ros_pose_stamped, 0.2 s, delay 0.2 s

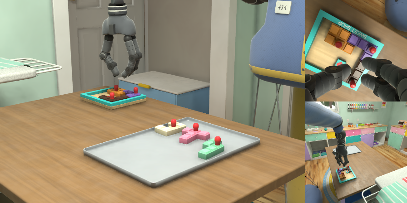R 598 -342 107, -3 2 -100, -45 89 3, 16, tips 0 -20 177, 15 19 178, -15 19 178. Camera 1444 831 408, -62 -74 -27, -77 64 -1
pose: {position: {x: 0.5978, y: -0.3424, z: 0.1075}, orientation: {x: 0.233, y: -0.972, z: -0.012, w: 0.011}}
gripper: {position: 0.0161}
thumb: {thumb_x: 0.0000, thumb_y: -0.0197, thumb_z: 0.1765}
index: {index_x: 0.0152, index_y: 0.0187, index_z: 0.1779}
middle: {middle_x: -0.0152, middle_y: 0.0190, middle_z: 0.1778}

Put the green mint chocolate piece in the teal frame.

pose: {position: {x: 0.6175, y: -0.2329, z: 0.1094}, orientation: {x: 0.178, y: -0.984, z: -0.011, w: 0.007}}
thumb: {thumb_x: 0.0000, thumb_y: -0.0196, thumb_z: 0.1766}
index: {index_x: 0.0152, index_y: 0.0183, index_z: 0.1777}
middle: {middle_x: -0.0152, middle_y: 0.0195, middle_z: 0.1780}
